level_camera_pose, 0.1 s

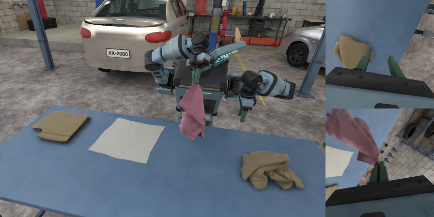R 158 353 841, -14 71 -69, 59 -50 -64, 3. L 419 549 855, 1 100 1, 20 -2 98, 50. Base. Camera 1588, 1 51 86, 100 -2 0
R539588460486571431559450436003 L605637464501600501520498598050 B500500500

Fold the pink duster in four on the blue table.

R539588460486571431559450436000
